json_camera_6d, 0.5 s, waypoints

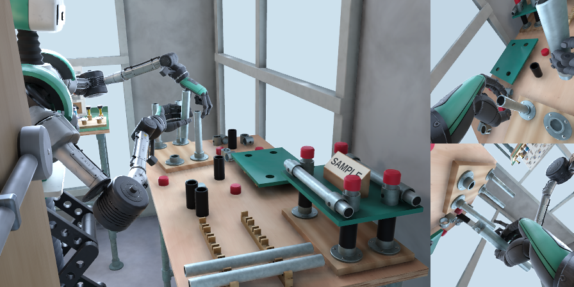R -100 -79 1367, 84 -18 52, -55 -22 81, 17, tips 15 32 124, 21 64 125, 4 64 125, -13 64 122, -27 60 109. L -68 -109 1515, 2 95 32, -97 -6 24, 32, tips 15 -24 124, 24 -71 125, 6 -70 125, -9 -39 63, -21 -39 57. Base. Camera 566, -3 -95 -32
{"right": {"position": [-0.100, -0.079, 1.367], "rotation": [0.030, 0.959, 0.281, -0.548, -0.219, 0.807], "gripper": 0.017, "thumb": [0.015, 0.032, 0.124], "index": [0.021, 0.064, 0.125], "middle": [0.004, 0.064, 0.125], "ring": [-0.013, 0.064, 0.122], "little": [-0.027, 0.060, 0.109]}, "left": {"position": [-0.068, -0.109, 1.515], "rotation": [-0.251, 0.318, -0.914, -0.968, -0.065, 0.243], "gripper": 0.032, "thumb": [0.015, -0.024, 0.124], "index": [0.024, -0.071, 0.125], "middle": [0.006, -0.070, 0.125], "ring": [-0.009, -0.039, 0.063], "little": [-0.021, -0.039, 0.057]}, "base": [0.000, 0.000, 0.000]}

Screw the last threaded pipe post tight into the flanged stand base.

{"right": {"position": [-0.101, -0.080, 1.366], "rotation": [0.033, 0.959, 0.281, -0.548, -0.218, 0.808], "gripper": 0.002, "thumb": [0.012, 0.057, 0.114], "index": [0.020, 0.050, 0.120], "middle": [0.005, 0.056, 0.122], "ring": [-0.012, 0.061, 0.121], "little": [-0.027, 0.060, 0.109]}, "left": {"position": [-0.067, -0.109, 1.513], "rotation": [0.758, 0.188, -0.625, -0.652, 0.251, -0.716], "gripper": 0.024, "thumb": [0.015, -0.028, 0.124], "index": [0.024, -0.066, 0.125], "middle": [0.006, -0.066, 0.125], "ring": [-0.010, -0.040, 0.066], "little": [-0.021, -0.039, 0.059]}, "base": [0.000, 0.000, 0.000]}
